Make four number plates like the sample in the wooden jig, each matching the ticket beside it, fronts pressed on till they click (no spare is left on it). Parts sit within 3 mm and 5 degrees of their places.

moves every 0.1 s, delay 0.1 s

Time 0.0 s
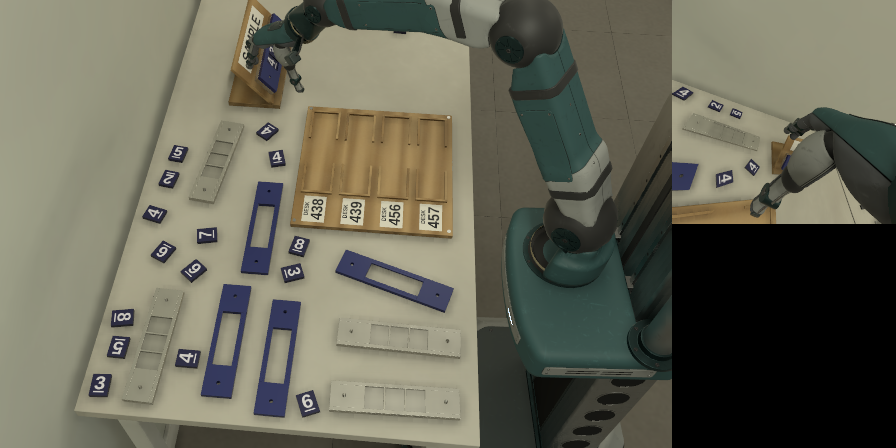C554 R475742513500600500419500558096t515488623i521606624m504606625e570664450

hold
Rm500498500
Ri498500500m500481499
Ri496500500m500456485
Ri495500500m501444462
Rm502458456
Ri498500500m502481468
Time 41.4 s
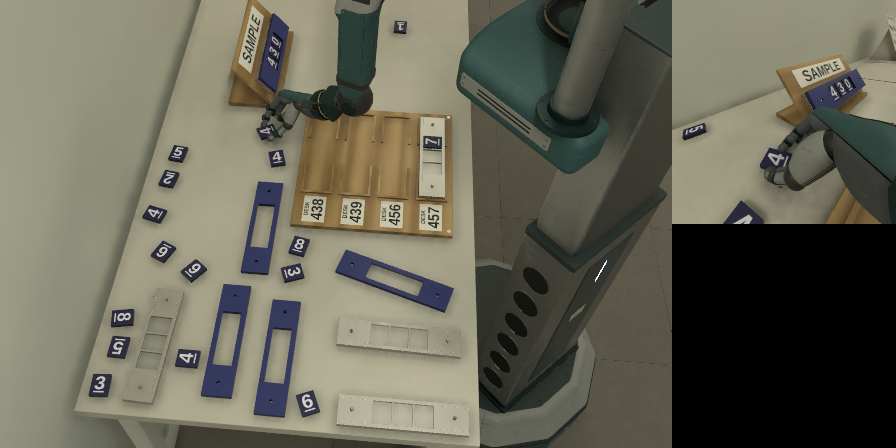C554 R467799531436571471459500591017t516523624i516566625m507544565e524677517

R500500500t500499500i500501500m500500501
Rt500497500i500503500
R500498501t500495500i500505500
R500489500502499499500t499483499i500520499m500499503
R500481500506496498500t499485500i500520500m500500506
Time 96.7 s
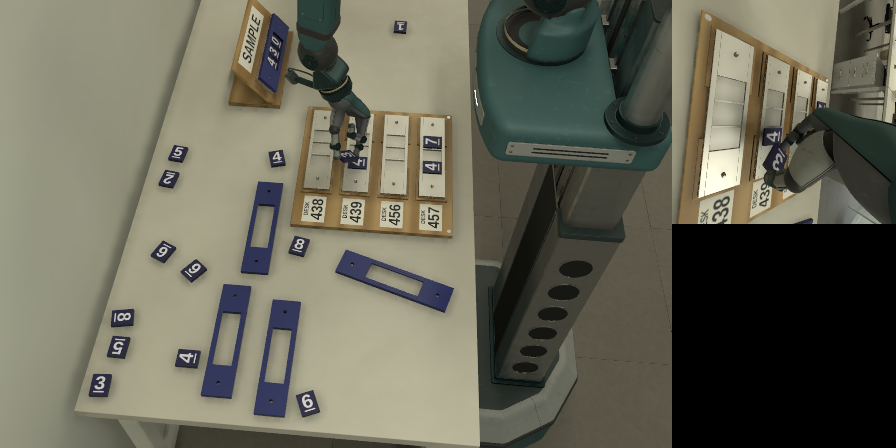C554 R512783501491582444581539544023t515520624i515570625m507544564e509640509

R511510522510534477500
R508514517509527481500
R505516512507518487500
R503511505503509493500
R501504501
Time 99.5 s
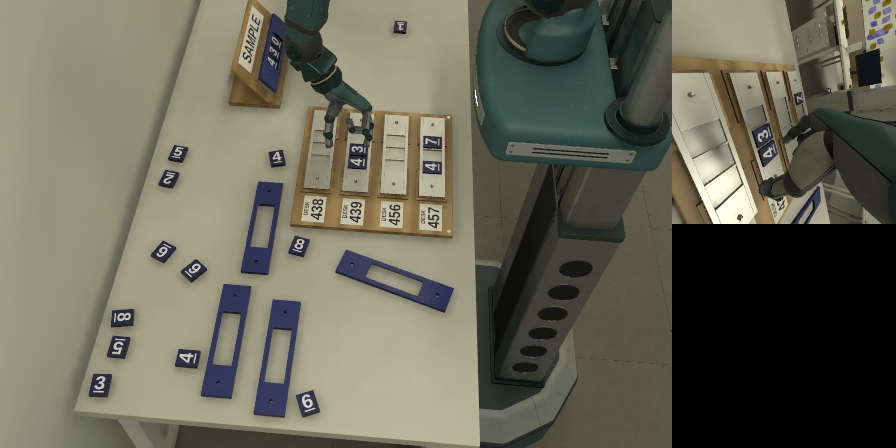C554 R510783506492587451594522525044t515507624i515587625m506543572e509646513

R470495476491460521500
R469496476492460520500
R469497476493459519500
R469498476494458519500
R468499475495458518500
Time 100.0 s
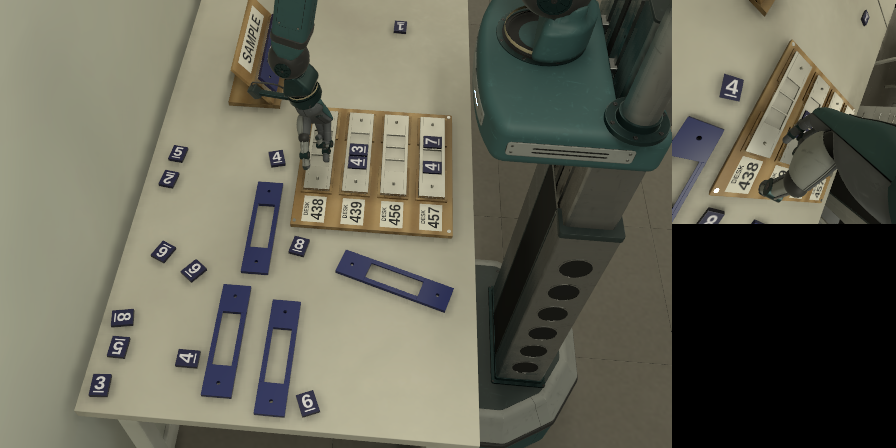C554 R493781491506577436539557572044t515506624i515587625m506543574e505638498

R468499475497458517500m500500501
R468499474498457517500
R467499473500457517500
R468499472501457517500
R469499470503457516500
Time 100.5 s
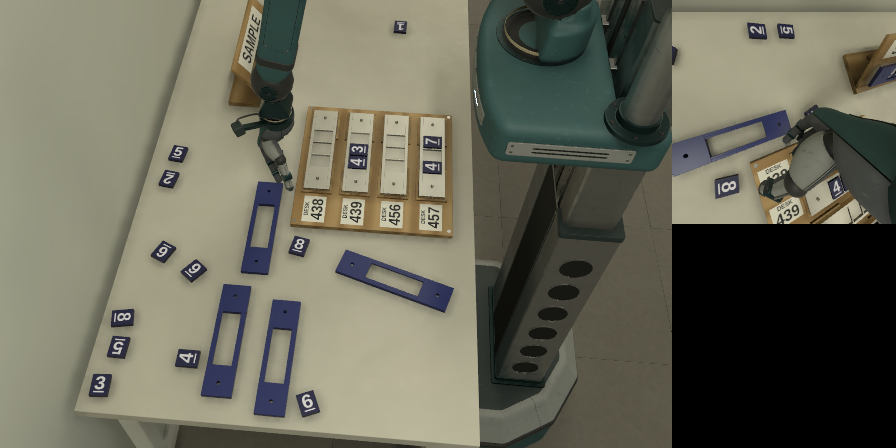C554 R477780477530580448459560569044t515506624i515587625m506543574e503637485

R469499469504458516500
R469500469506458517500
R470500468507458517500
R471501467509458517500
R472503466511459518500
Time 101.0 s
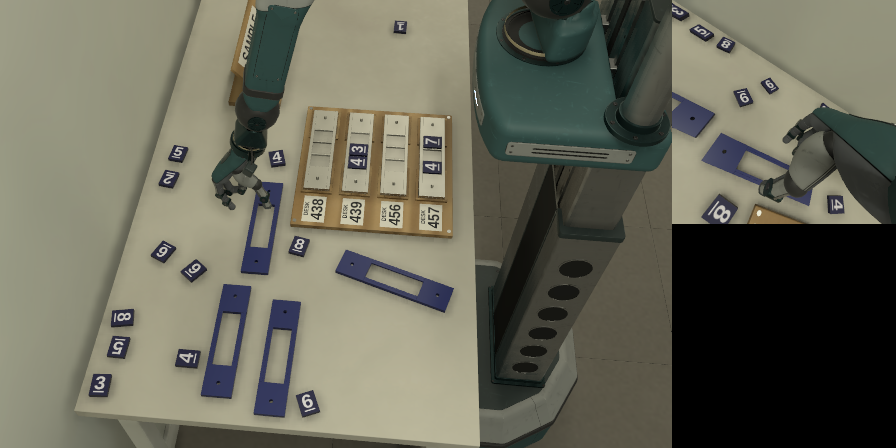C554 R462780463533592480410538524044t515506624i515587625m506543575e502638472

R472504466512460519500
R472506466514461520500
R474509468515463520500
R479511474513470517500
R485511480510479513500
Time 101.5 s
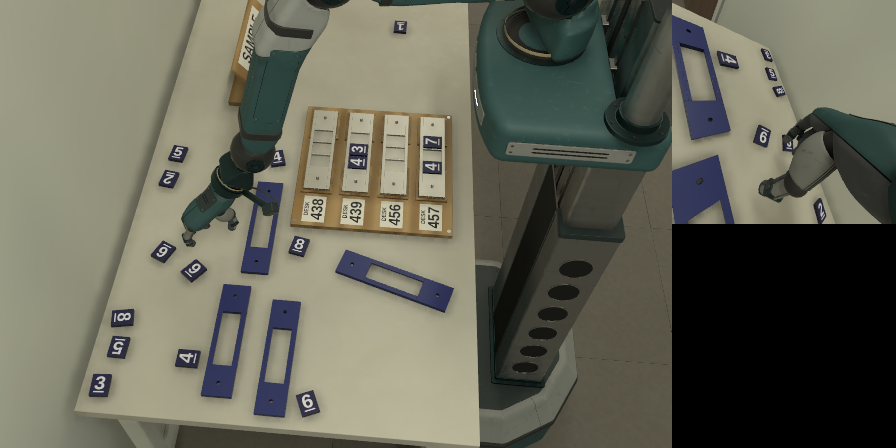C554 R445783446496598521412506453044t515506624i515587625m506543575e502646459

R487512483509483511500
R488513484509484511500
R490519487508486510500
R492523489506489508500
R496516494503494505500
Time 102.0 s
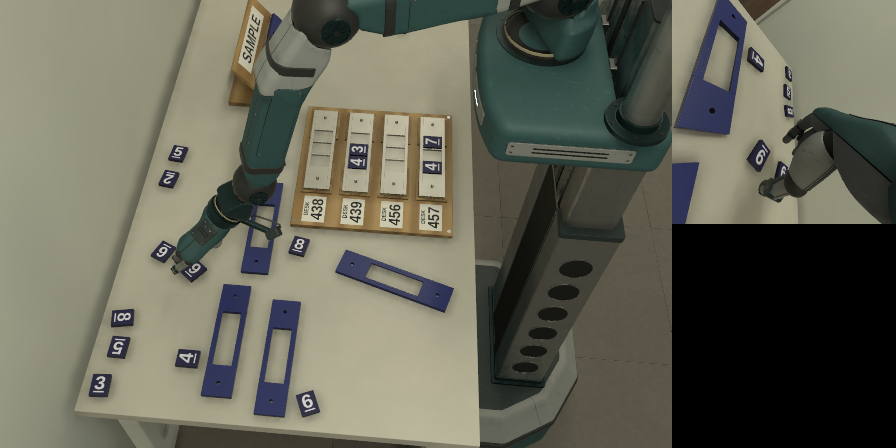C554 R437791438469590531430501429044t515506624i515587625m506543575e502658454

R499505498501498502500
hold
hold
R500508500t500506500i500494500
R500515501t500512500i500488500
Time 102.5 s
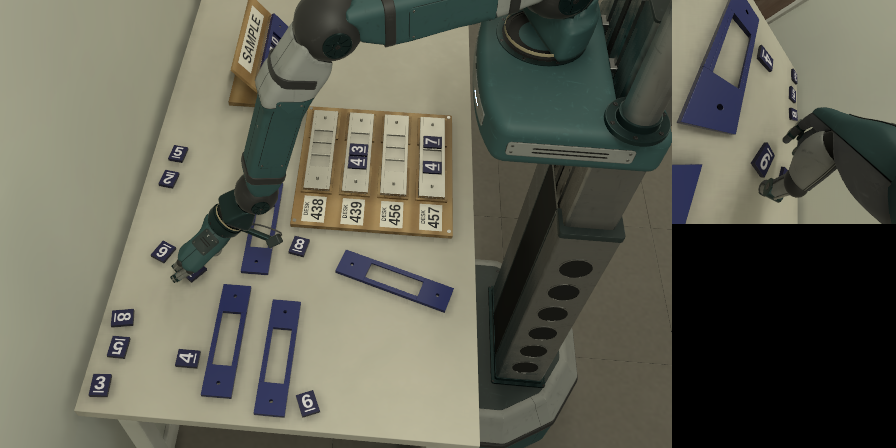C554 R436794437465588532432500427044t515506624i515587625m506543575e502663453

R500514501i500488500
R500509500t500510500i500488500
R501505500t500508500i500495500
Rt500497500i500499500
Rt501502499i501494499m500500499
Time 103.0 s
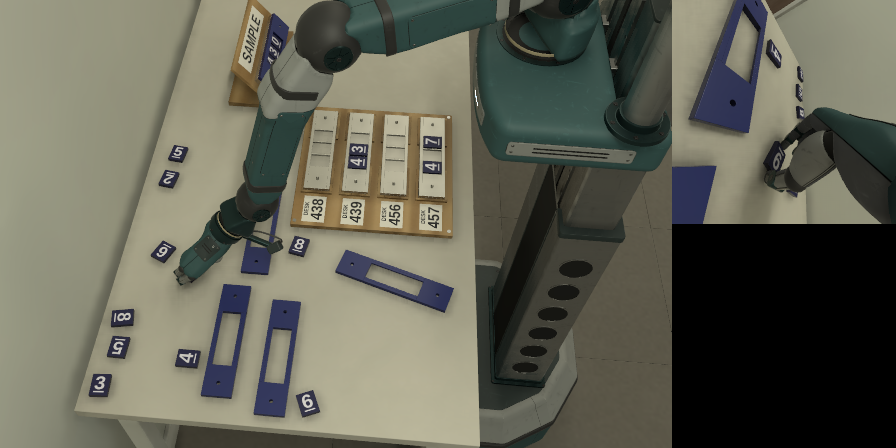C554 R436799437465588532432500427023t514520624i515574626m506543574e503669453

Rt502504499i502490498m500500497
R501499500t501507499
R502489501499501499500i501492499m500500497
R503477504498504497500t501505500i500495500m500500497
R510470516492514490500t501503500i500497500m500500497
R519469527486525483500m500500497
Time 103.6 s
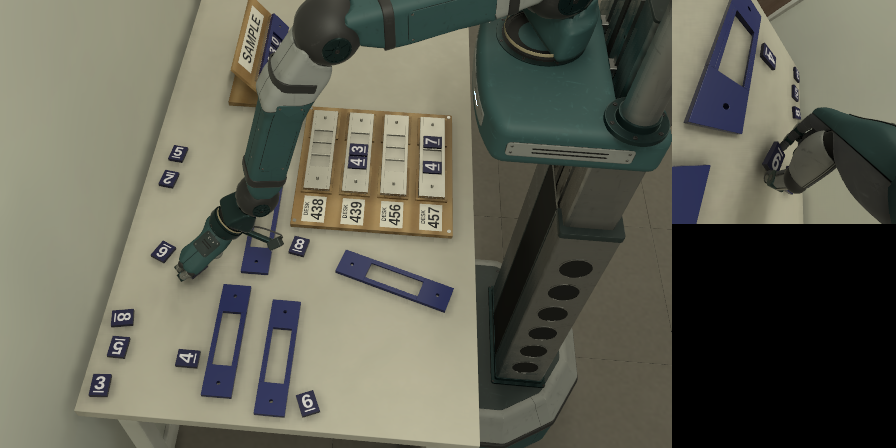C554 R437794438468589531430500428023t515519624i516570625m506543570e502663453

R525476534484533479500m500501498
R527484537484537478500t500506499i500494499
R528490538485539478500t499507499i500493499m500501499
R528493538486540479500t500508499m500500498
R528496538488541480500t500508499i501492499
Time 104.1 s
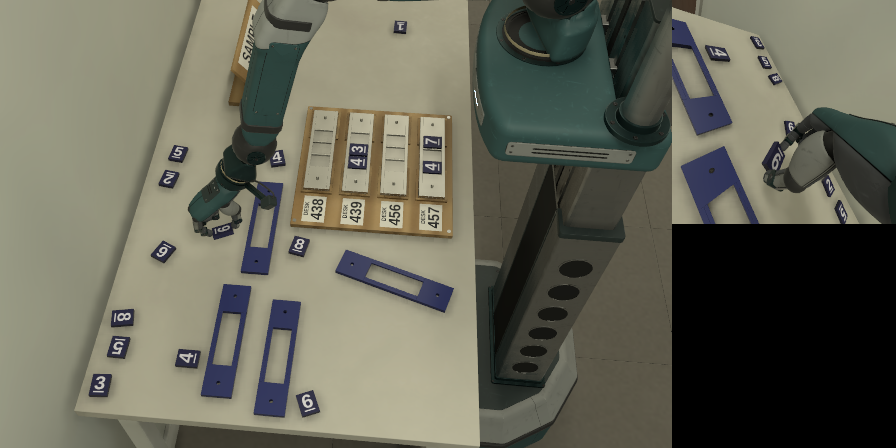C554 R451784454514599509404516477023t515519624i515570625m506544567e501645464

R529498538490542481500m500500498
R530499539491543482500i501492498
R530500538493543482500m500501498
R531501538494543482500
R532501537496544482500
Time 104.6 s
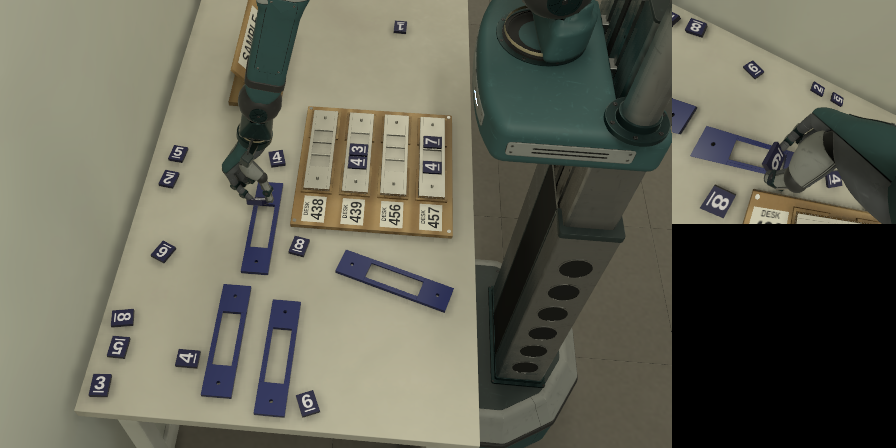C554 R468782471537587469423548542023t515520624i515570625m506545564e502640478

R532501535497544483500
R533501534499543483500
R533501533500543482500
R533502531501543482500
R533502530503543481500
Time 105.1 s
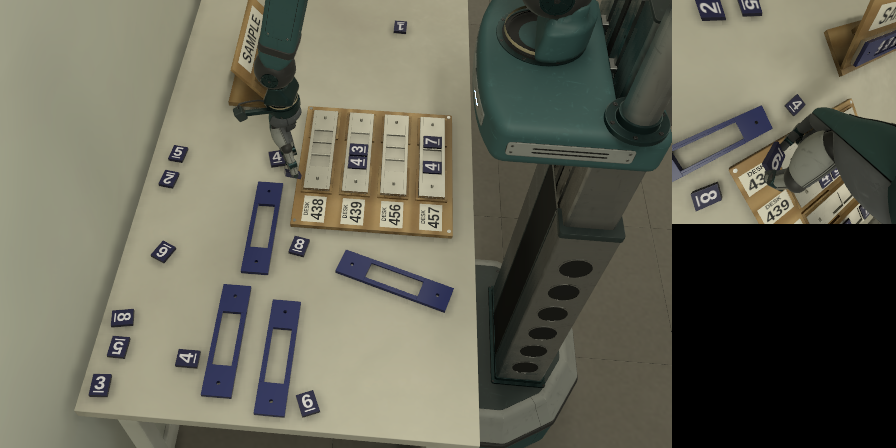C554 R484782489524575439492565576023t515520624i515570625m506545563e504639494

R533502529504543480500
R532502528505542480500
R531502527506541479500
R531503526507540477500
R530504525507539477500
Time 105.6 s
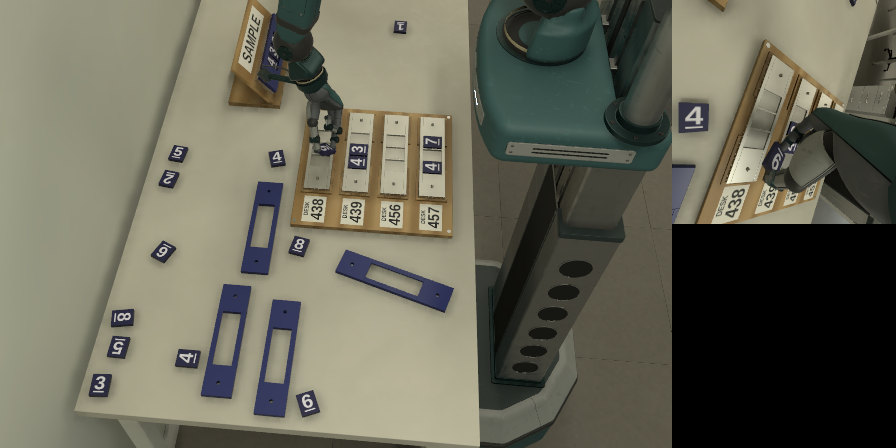C554 R501783506499576435568548555023t515520624i515570625m506545563e509643511

R524505520507531481500
R517505515505523485500
R514506513504519486500
R514507512504518487500
R513511512504516488500
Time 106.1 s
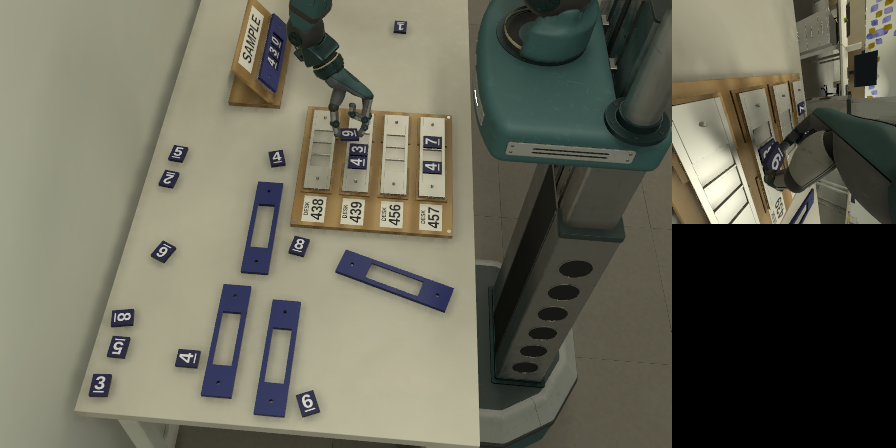C554 R513786517493584446598515512023t515520624i515570625m506545563e514652523

R511514511504514489500
R507511506502509493500
R502504502
Rt500507499i501494499
Rt500504499i501496499m500499502
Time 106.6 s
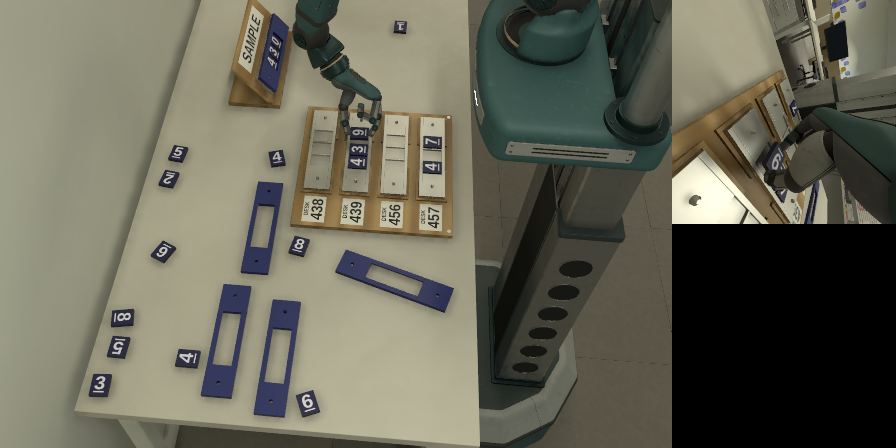C554 R518791522496588452600500492023t515520624i515570625m506545563e517660527

R500500499m500499503
R500503499t499505499
R501505500i500496500m500500502
R501506500
R500505500
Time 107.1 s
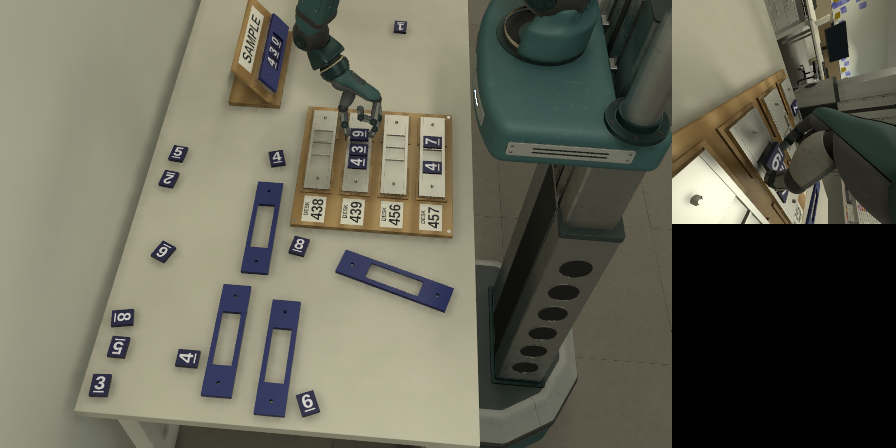C554 R518792522496588452600500492023t514519624i515570625m506544566e517661527

R500503500
hold
hold
Rt501504500m500500501
R500499500t500501500i500499500
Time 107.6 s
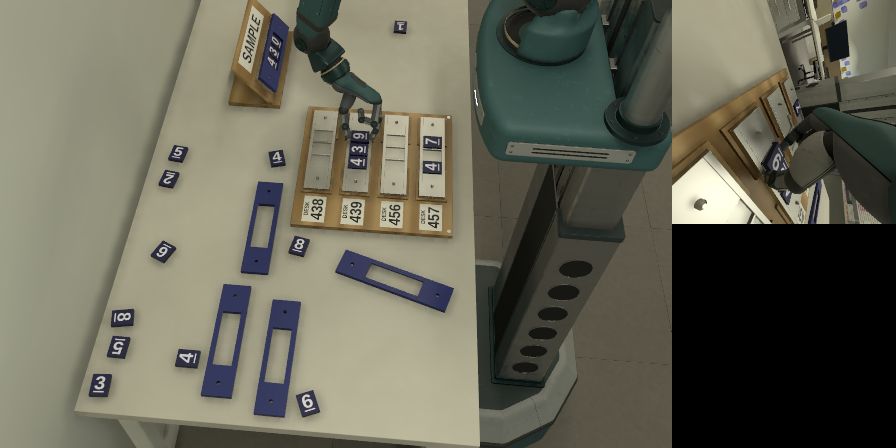C554 R518793522496587452600500492023t513519624i515571626m506544567e517663527

Rt500499500i500501500m500500499
R499497500t500497500i500503500m500500499
R499488500500498502500t500495500i500505500
R497479499499495505500t501490500i500512499m500500504
R492477498496487514500t501494500i500510499m500500505
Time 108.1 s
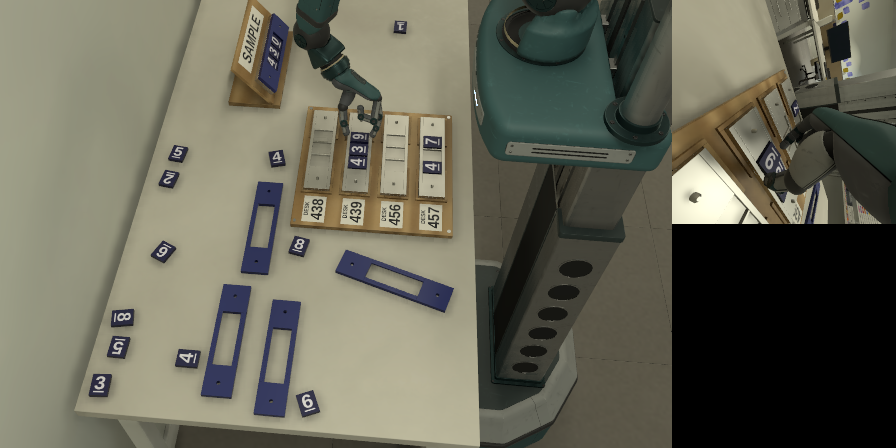C554 R518790522495587451600503494029t514516624i515575626m506544566e517660527

R486481497493477523500i500506500m500500506
R483486497493470527500t501500500
R481491497494467527500m500500503
R480495497496465526500
R480496497498464525500
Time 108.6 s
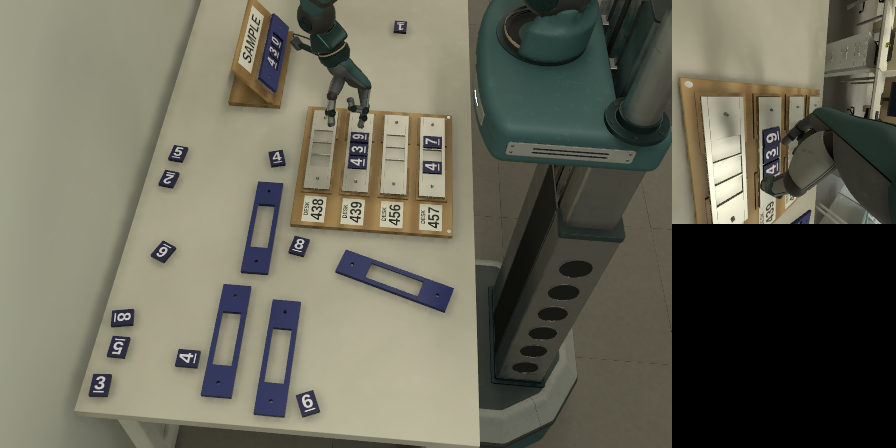C554 R510782520487578439586540532038t515511624i515583626m506544573e517643524

R480497497499463523500
R480498496501462522500
R480499496503461520500
R480498496505461519500
R480498495506460517500
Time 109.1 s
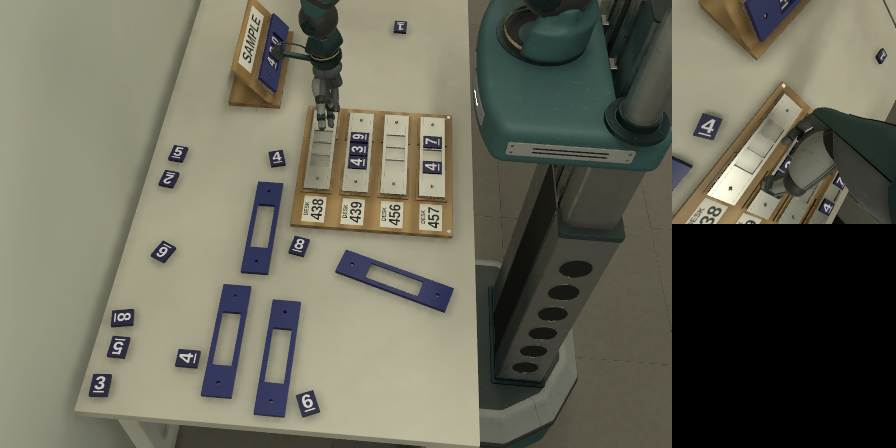C554 R500780518501575433523565573038t515511624i515583626m506544574e515637519

R480499494508460516500
R480499493510460515500
R481499492512461514500
R481500492513461514500
R481501491515461513500
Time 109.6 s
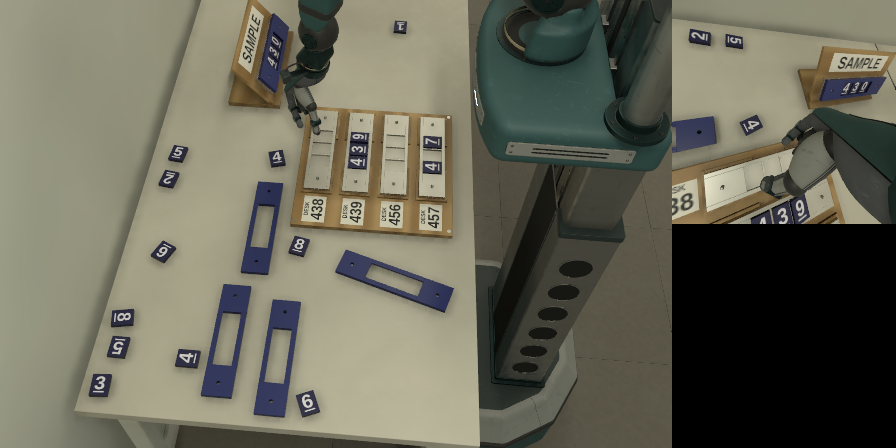C554 R489780515522589459442545568038t515511624i515583626m506544574e512634512

R482502490517462512500
R483504489518462511500
R483506489520463511500
R484510489522464511500
R485515489523465511500
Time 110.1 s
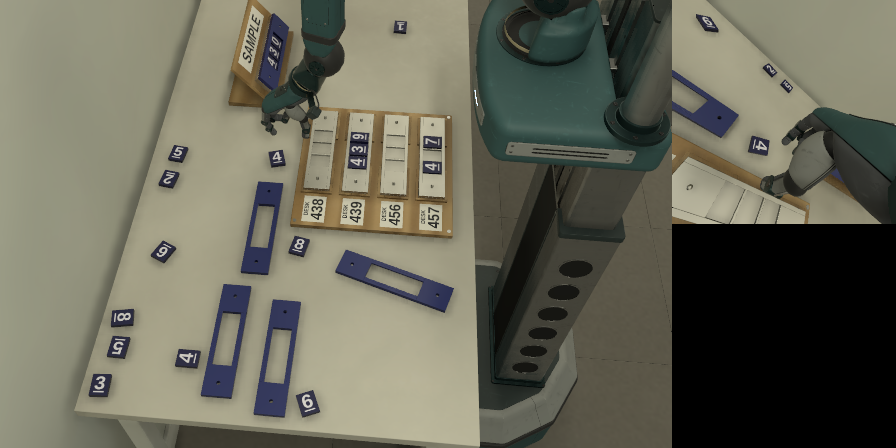C554 R479782512514599507403513520038t515511624i515583626m506544574e508638505

R487520490523469510500
R491524493518478507500
R494525495511487504500
R497516497505494502500
hold
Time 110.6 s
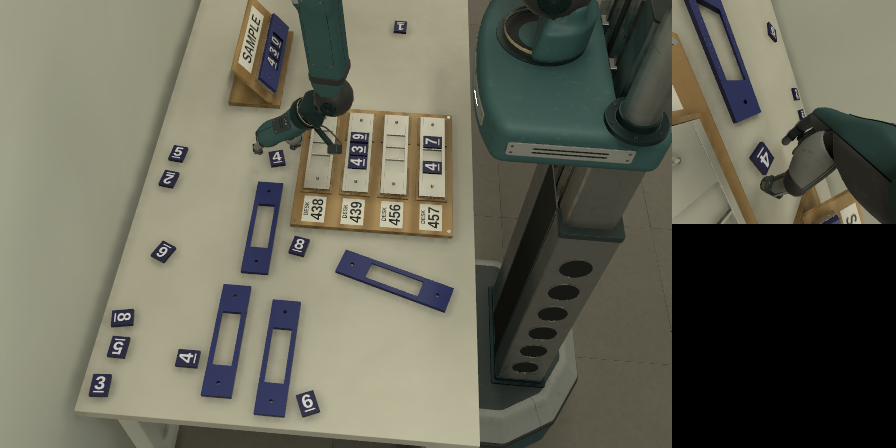C554 R473793510492592539402501479038t515511624i515583626m506544574e503654499

hold
hold
R500508500t500506500i500495499
R500515501t500512500i500489499
R500514501i500489500
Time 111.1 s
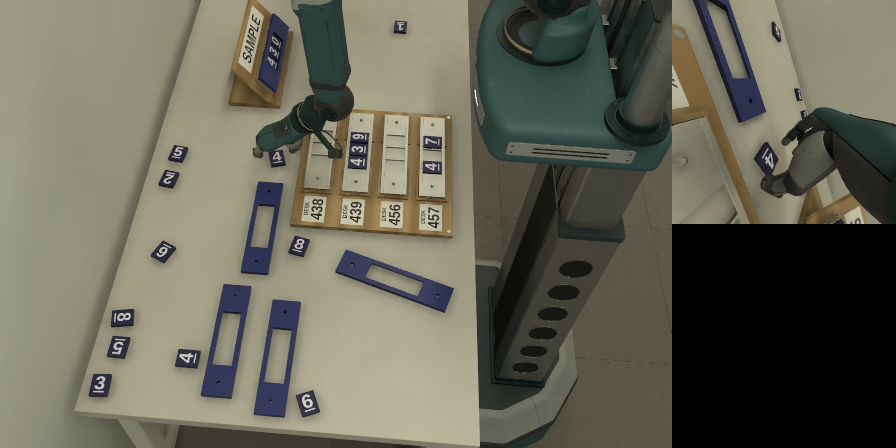C554 R473795510492592539402500479036t515512624i515582626m506544574e503657499

R500509500t500510500i500488500
R500505499t500499500i500499500
Rt500504499i501495499m500500498
Rt501507499i501493499m500500497
Rm500500497
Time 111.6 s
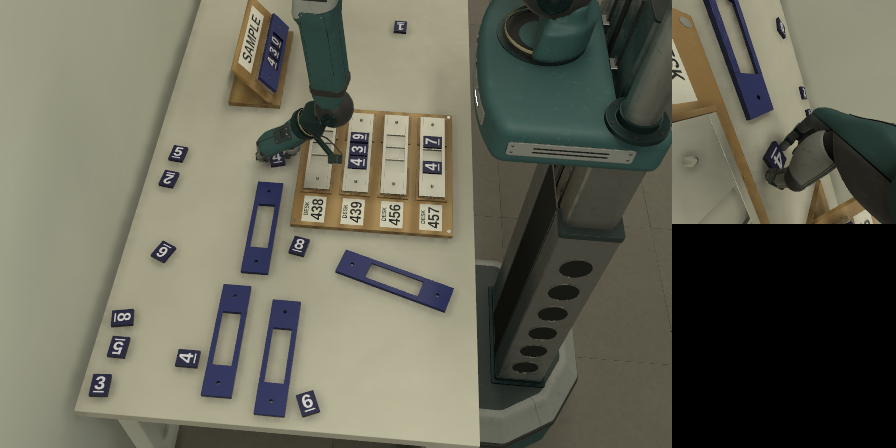C554 R472799510492592539402500479020t514523624i515570625m506544574e503661499

R501501500501499501500m500500497
R502502499507493502500t501505499i501493499m500500497
R503503498514486504500t501506499i501492499m500500497
R503504498519483506500m500500497
R504504497520483508500
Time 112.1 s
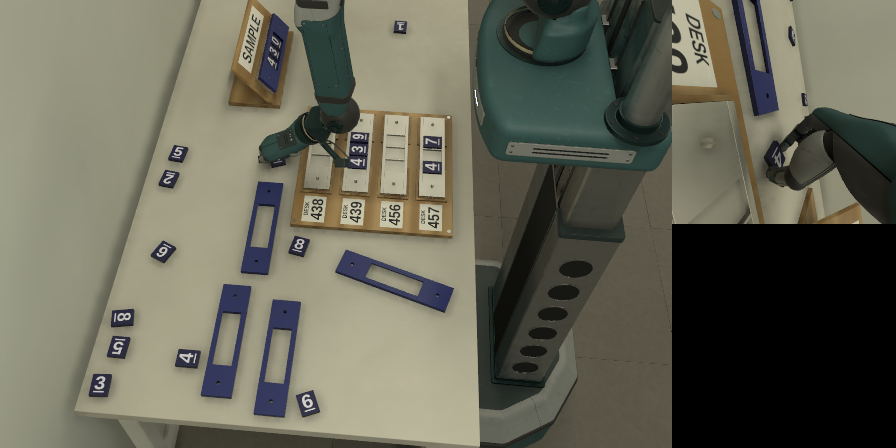C554 R472799510484587547405499469016t515525624i515568625m506544569e502664498

R503503498514489506500i501493498m500500497
hold
hold
R500501500i501495499m500501498
Rt501503499i501497499m500500499
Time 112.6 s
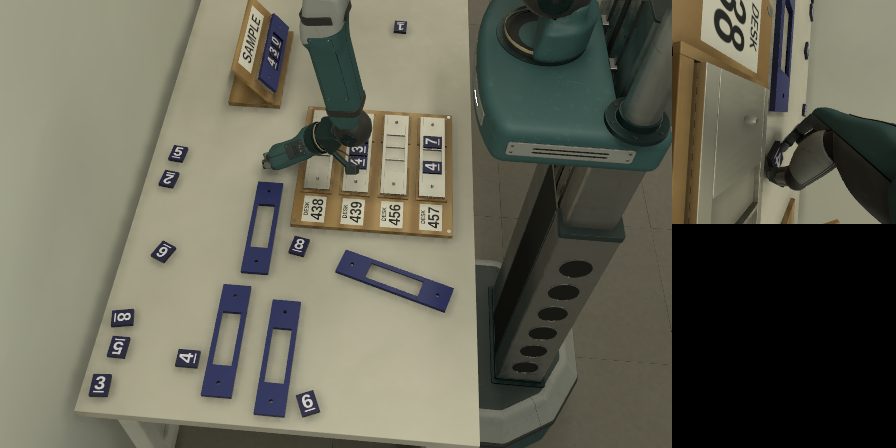C554 R473799509469574560411500454016t514525624i515567625m506544565e502670497

R500500500t500501500i500499500m500500501
Rt500499500i500501500
R500499500t500497500i500503500m500500501
R500497500499501500500t500495500i500505500
R499488501496503501500t501483500i500518500m500499504
R499479501491507502500m500500506
R499479502481516505500m500500506
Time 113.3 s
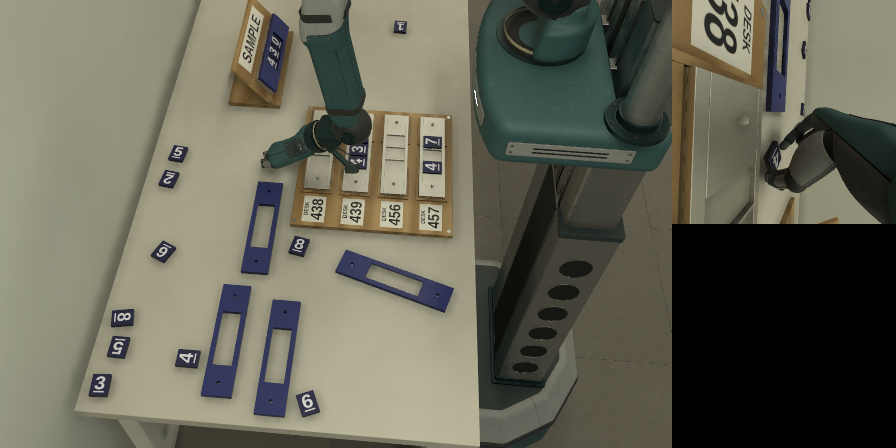C554 R473797509470575558410498456026t514518624i515575625m506544566e502668497

R499484504472525508500t500496500m500500505
R499490506467529509500
R500494506465531510500m500500502
R501498505465531511500
R502499505465531512500
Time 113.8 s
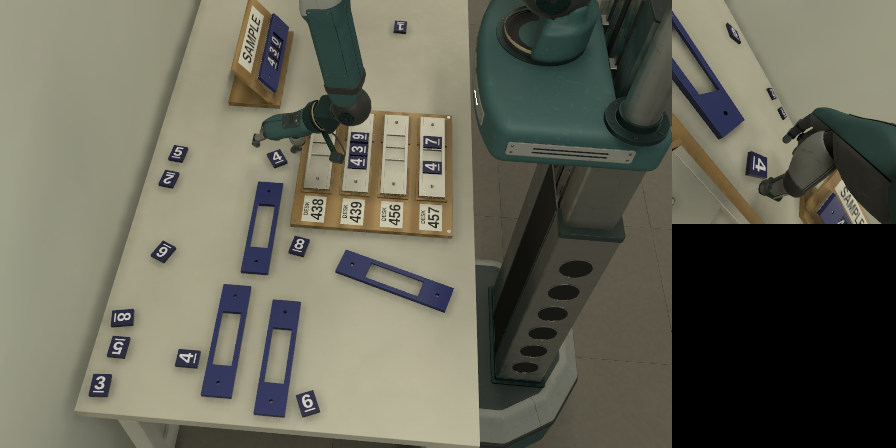C554 R473790510477594526403475506043t515507624i515587625m506543574e503659501

R502501505466531512500
R503502505466531512500
R503504504466530512500
R503506504468529512500
R503509503473524511500
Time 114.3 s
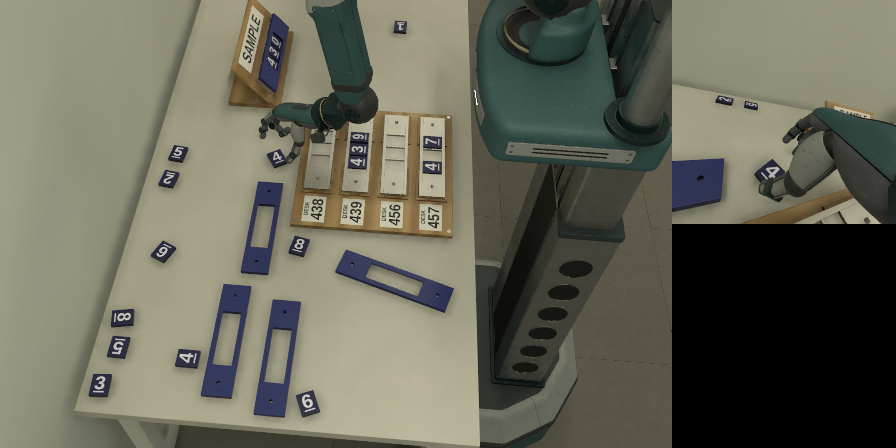C554 R473791510462591486428480566043t515507624i515587625m506544574e505663506

R502510502480517508500
R502507501490509504500
hold
hold
R500500501500500500500
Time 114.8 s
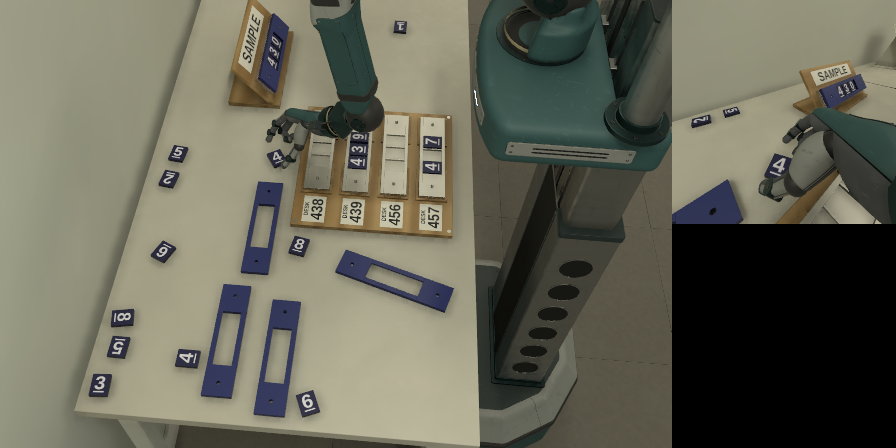C554 R474794511442576470454500589043t515507624i515587625m506544574e506669507

hold
R500501500t500505500i500493500
R500507501t500511500i500487500
R499513501t500511500i500487500
R500513501t500510500i500489500
R500510501t500508500i500495500
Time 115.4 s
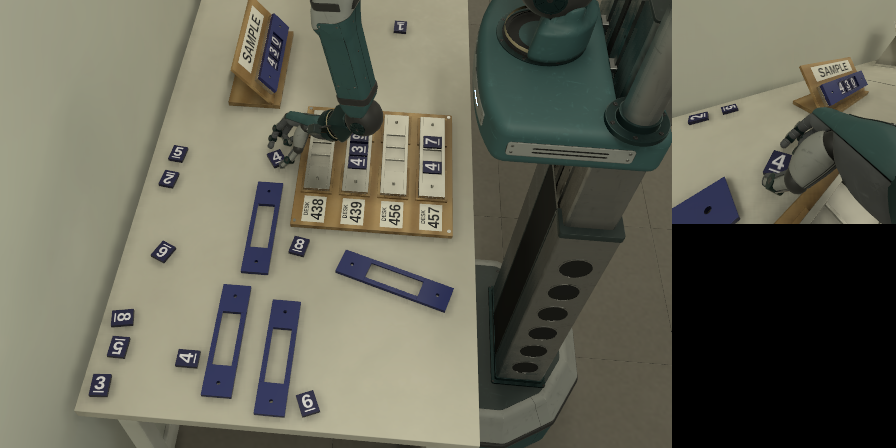C554 R473798511442576470454500589027t515517624i515575625m506544574e506672507

Rt500498500i500499500
Rt500502499i501495499m500500499
Rt499504499i501492499m500500497
R501501500i501493499
R500501500502498498500t499507499i500494499m500500497
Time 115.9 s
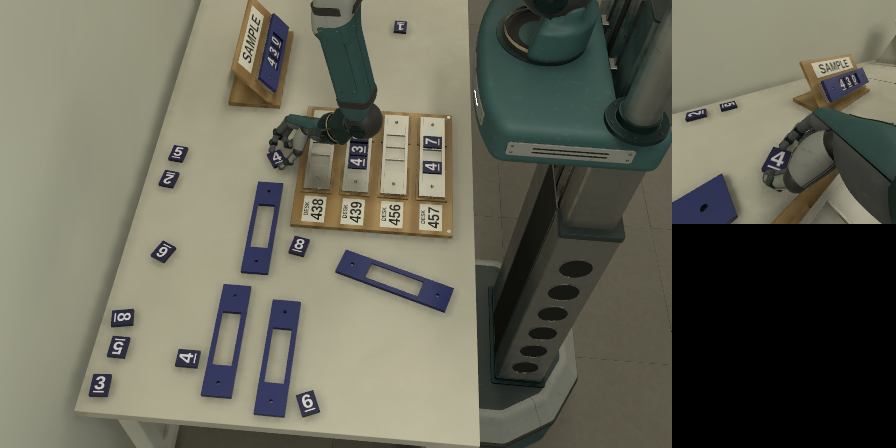C554 R473799511442576470454500589023t516519624i516570625m506544572e507674507

R497499500509489487500i500494499m500500497
R495498499515479477500t498507499m500500497
R495498499518473476500m500500497
R496499498518472479500
R496500497518471484500t497506499i501493499m500500497
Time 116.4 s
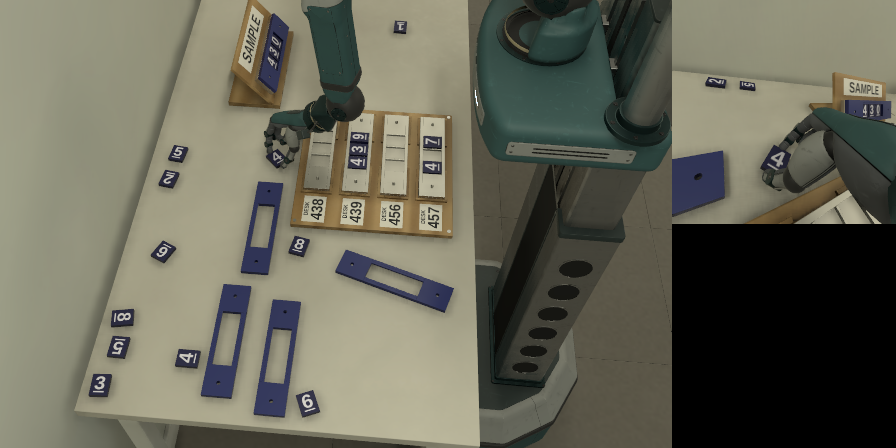C554 R473799511471592475433499574023t517519624i515570625m506544568e505664507

R497500497518471487500
R497500497518472490500
R498501497518472493500m500501498
R499501496519472495500
R499501495519472496500
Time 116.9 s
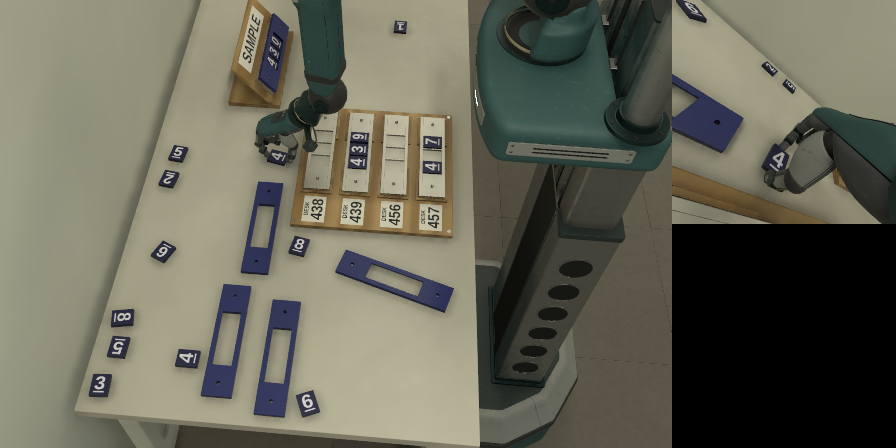C554 R473799511501600506403499525023t515519624i515570625m506544564e504658504

R500502495520472498500
R501503495522472501500
R503503495525472504500
R503504495525474505500
R502503497516484504500
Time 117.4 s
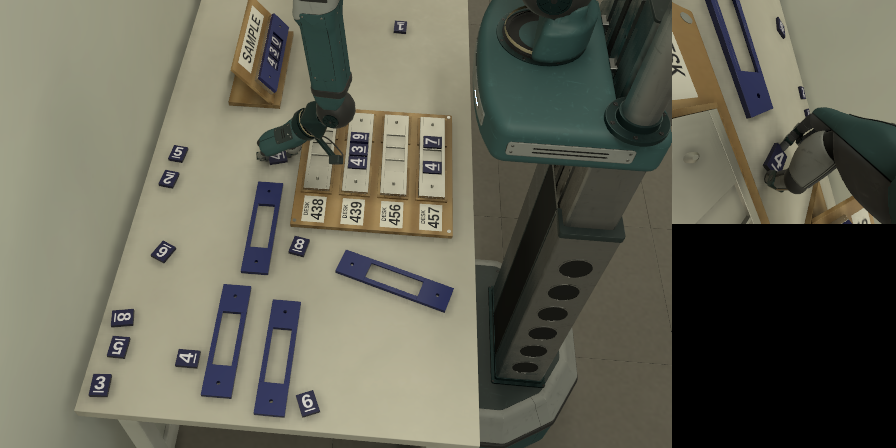C554 R473799510487589544403499474023t514519624i515570625m506545564e503662499

R501500499
R502488500
R508476499499501500500i501494499
R526471497497504499500t501503500i500497499m500500501
R547473495495507499500m500499502
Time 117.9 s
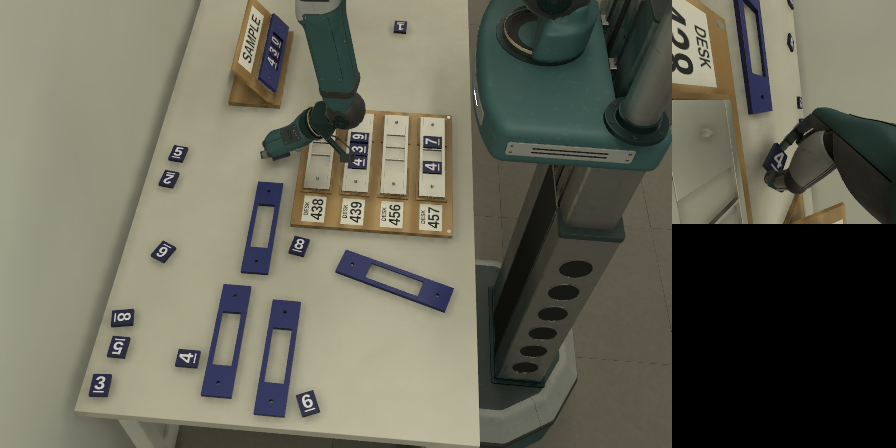C554 R475792509481584550406499466023t514519624i516570625m506545564e502660498

R560481494493509499500t501504500i500496499m500499503
R566490493492511498500t500506499i500495499
R568497494492512498500m500500501
R569500494493513499500t501507499i501494499m500500499
R569503494493515499500t501507499i501493499
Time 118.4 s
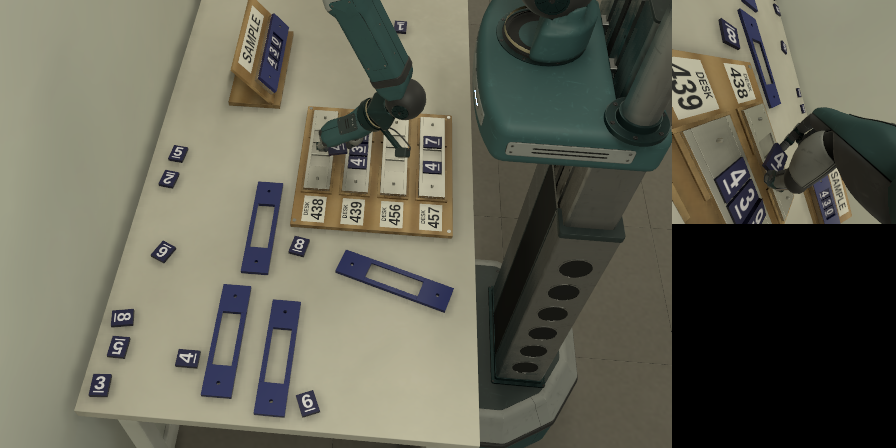C554 R509786505493591541401499484023t515519624i515570625m506544567e504655503

R565506494493516499500m500501498
R551511495494513499500
R534514497496510499500
R518510499t500506499m500500499
Rt500504500i500496500m500500501
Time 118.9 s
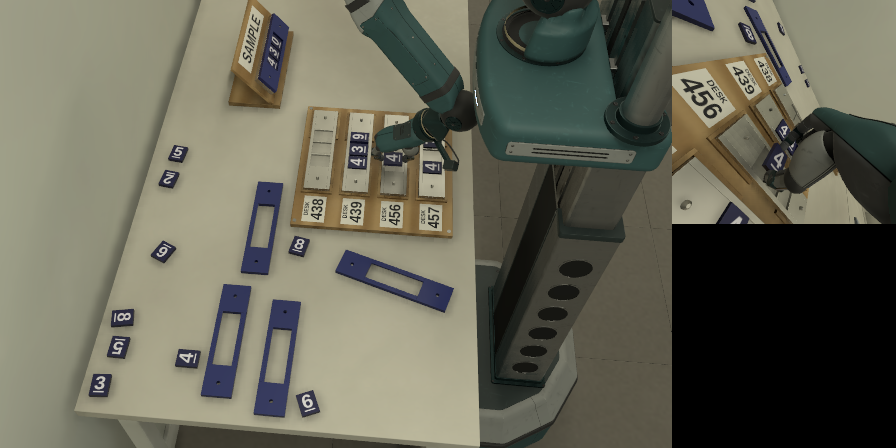C554 R535790502502595532400500507023t515519624i515570625m506545564e509673514

Rm500499502
Rm500499503
Ri501496499
hold
R500501500
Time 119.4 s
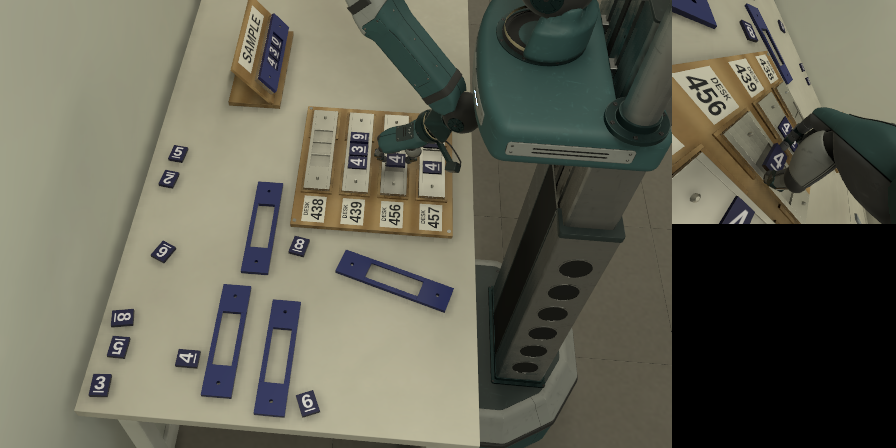C554 R536791502503595532400500507023t515519624i515570626m506544567e510675515

R498504499500499500500
R497506499
R498506500
R500504500
hold
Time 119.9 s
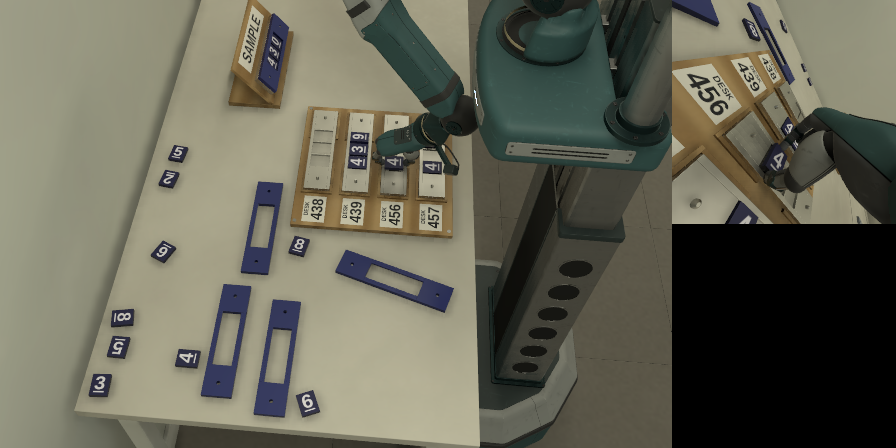C554 R535793502502595533400500506023t515519624i515570625m506544567e510676514

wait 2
Rt500502500i500498500
R500499500500500501500t499500500i500499500
Rt500498500i500502500
R499497500t500496500i500504500
R496487504501500500500t500490500i500513500m500500502
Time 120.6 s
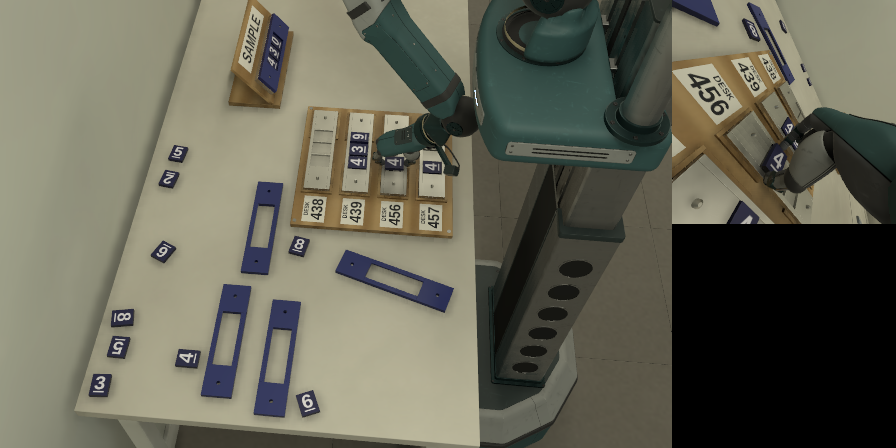C554 R535793502502595533400500506025t514517625i515571626m506544567e510676514

R491479511t501488500i500515500m500500504
R476482527503501499500t501492500m500500505
R463491541505502499500m500500505
R463496541505501500500
R472499532504500500500
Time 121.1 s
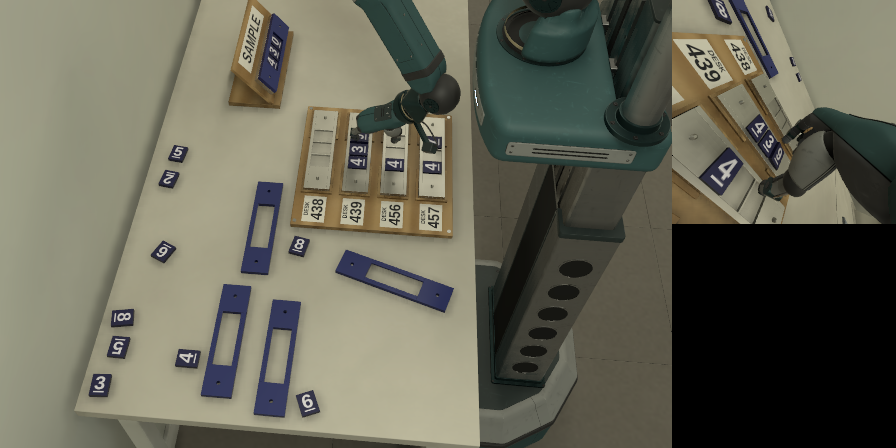C554 R523786515503593538400500508044t515506625i515587626m506544573e511661519

R484503518
R495507506t500501500
R500505500500500500500
hold
hold
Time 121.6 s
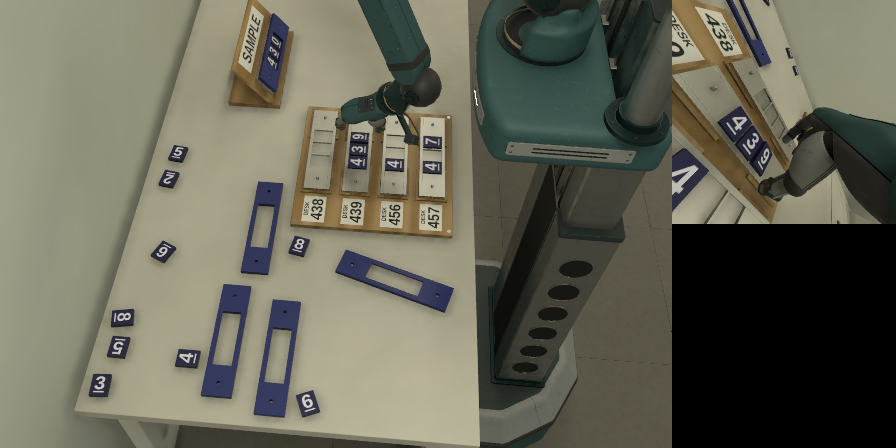C554 R518787521503591540400500508044t515507625i515587626m506544574e513658522

R500496495499499500500
R499494491
R499499493499499500500
R500505497
hold
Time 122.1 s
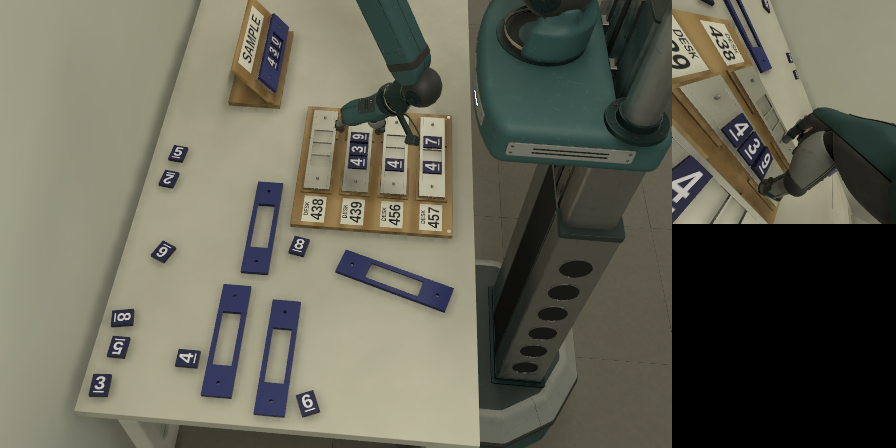C554 R517786519503592539400500507043t515507625i515587626m506544574e512657520

R500502500
hold
hold
R499499496499500500500t500505500i500495500
R498500493497501501500t500511500i500489500
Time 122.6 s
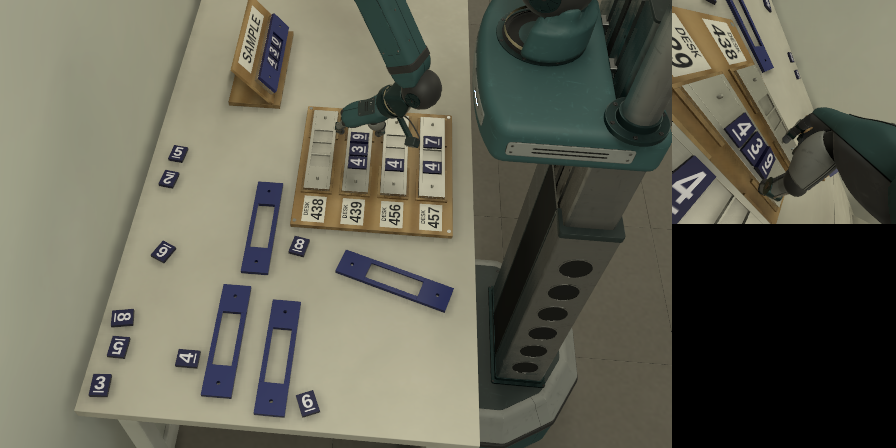C554 R517788518503592539400500507043t515507625i515587626m506544574e512658520

R497501491496501501500i500489500
R498503491497501500500t500510500i500489500
R498504493497500500500t500509500i500488500
R499505495498500500500t500509500i500487500
R499506497t500510500i500494500
